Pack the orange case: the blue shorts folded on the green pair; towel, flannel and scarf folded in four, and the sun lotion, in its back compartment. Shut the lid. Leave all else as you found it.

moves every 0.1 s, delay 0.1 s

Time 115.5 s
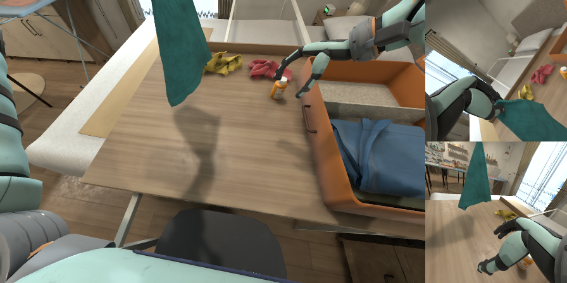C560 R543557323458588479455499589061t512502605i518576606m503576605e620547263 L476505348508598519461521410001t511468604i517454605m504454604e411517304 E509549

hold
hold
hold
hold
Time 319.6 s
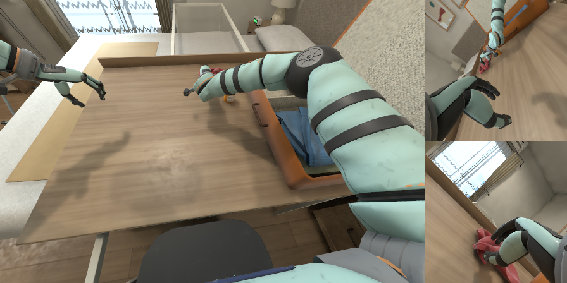C557 R493595395499582557499443582026t513520604i518559605m504559605e548537313 L411574334503600502420504440043t512489605i518433606m504432605e375559256 E491546

hold
hold
R503498500
hold
hold
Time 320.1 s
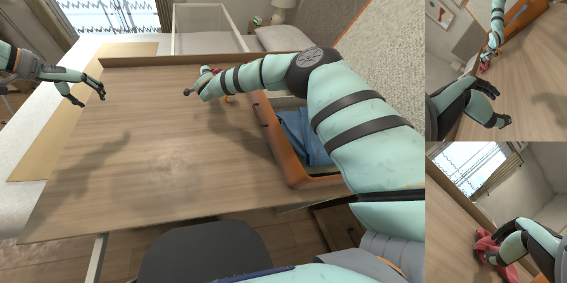C557 R493595396499582557499443582026t513520604i518559605m504559605e548537313 L411574334503600502420504440043t512489605i518433606m504432605e375559256 E491546

hold
R502501501502500500500
R502505502504500500500
R502506503505500500500
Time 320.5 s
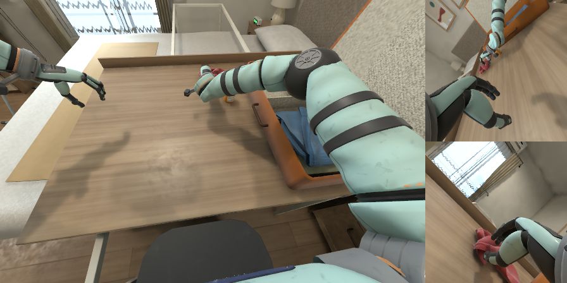C557 R494596397499580560499440580026t513520604i518559605m504559605e548539313 L411574334503600502420504440043t512489605i518433606m504432605e375560256 E491546

R502505503505500501500
R501504504505500501500
R501503505504500500500i500499500m500499500
R501501506503500500500t500503500i500498500
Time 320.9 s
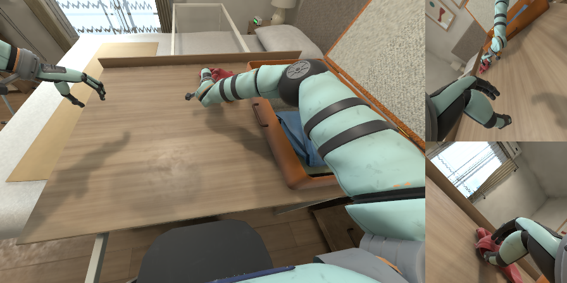C557 R494599399499577564499436577026t513520604i518559605m504559605e547542313 L411574334503600502420504440043t512489605i518433606m504432605e375559256 E491546

R501500507t500501500i500499500m500498500
R501500506t500502500i500499500m500499500
R501500506t500506499i500496499m500498499
R501500505t500503500i500496500m500496500
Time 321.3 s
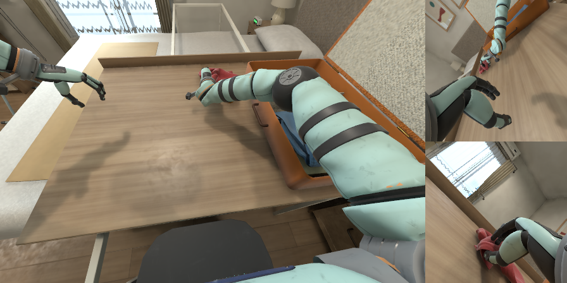C557 R494599403499575566499434575021t513523604i518557605m504557605e544546313 L411574334503600502420504440043t512489605i518433606m504432605e375559256 E491546

R500500504i500499500m500499500
R501499502t500506498i500496499m500497499
Rt501513496i499492498m500495499
Rt501513496i499492498m500495499
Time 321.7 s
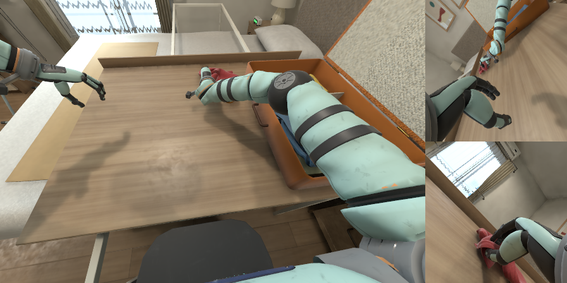C557 R493600404499575566499434575013t513528603i518553604m504554604e543547312 L411574334503600502420504440043t512489605i518433606m504432605e375559256 E491546

hold
Ri500497499m500497499
Rt500501500i500499500m500499500
R501499498t500498502i501500501
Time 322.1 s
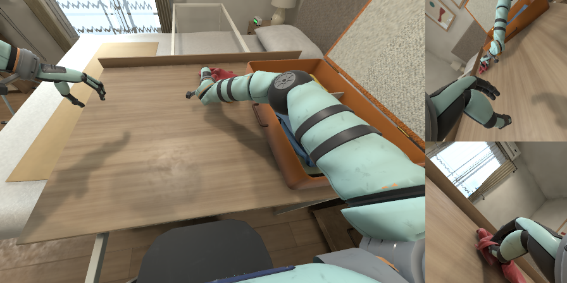C557 R493600404499575566499434575000t514536601i517548603m504549603e543547312 L411574334503600502420504440043t512489605i518433606m504432605e375559256 E491546

Rt500496502i501501501m500501501
Rt499496502
Rm500500501
Rt500497501i500501501
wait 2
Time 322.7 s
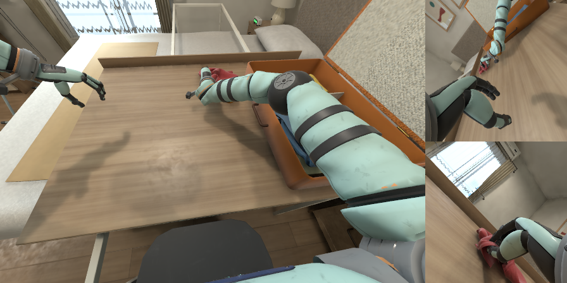C557 R493600404499575566499434575006t513531603i518549605m504550605e543548312 L411574334503600502420504440043t512489605i518433606m504432605e375559256 E491546

Ri500501500
Rt500498501m500501500
Rt500499500i500499500m499500500
R502497499t500506498i499495498m500498499
Rt501513495i499491497m500496498
Rt501513495i499492497m501496498
Ri500494498m500497499
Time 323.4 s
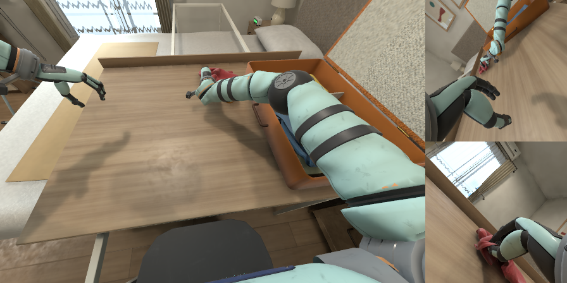C557 R493600404499575566499434575000t513535602i517546604m504547603e543547312 L411574334503600502420504440043t512489605i518433606m504432605e375559256 E491546

Rt501509497
hold
Rt501509497i500493498m500498500
hold
Rt501510496i499492497
Rm500498499
Ri499492497
hold
R501497498
R499489498499500500500
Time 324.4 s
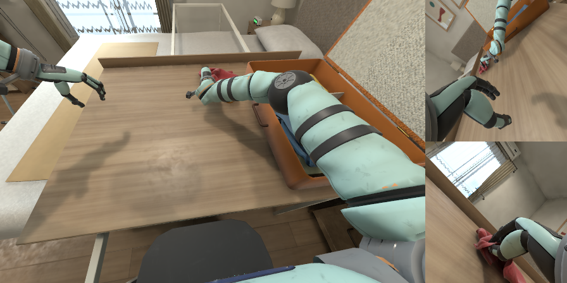C557 R493600404499575566499434575000t513536602i518545604m503545603e543547312 L411574334503600502420504440043t512489605i518433606m504432605e375559256 E491546

R497480497498499500500m500498500e498486500
R494472496498497500500e500478499
R492465495497497500500
R492462495497497500500t502511496i499492497m501497499
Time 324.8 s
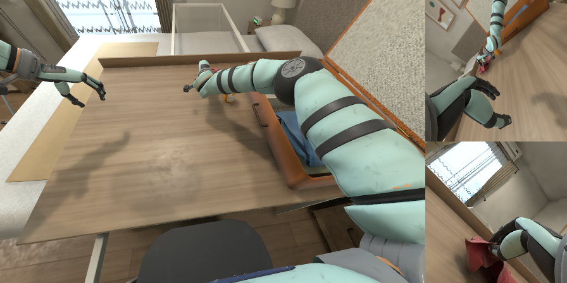C557 R491591403498577564497436577000t513536602i518545604m503545604e543541312 L411574334503600502420504440043t512489605i518433606m504432605e375559256 E491546

R491462495497496500500
R490463495498496500500e498478496
R489463494498496500500i499491497e496478495
R489463494498495500500e497481496
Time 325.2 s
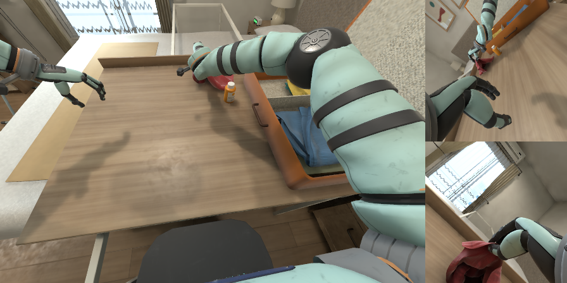C557 R485573401494580560492440579000t513536603i517545605m504545604e544527311 L411574334503600502420504440043t512489605i518433606m504432605e375560256 E491546

R489463495498495500500t502511495i500491496e495482495
R488464495498496500500t502512495i500491496
R488464494499496500500
R489464494499495500500
